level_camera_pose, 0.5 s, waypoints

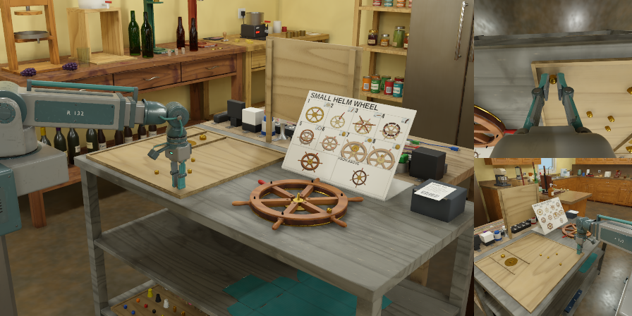R -189 666 1638, 0 100 0, -71 0 70, 14. Camera 703, 0 33 94, 100 0 0
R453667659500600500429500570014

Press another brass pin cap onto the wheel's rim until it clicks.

R473656646500600500429500570007
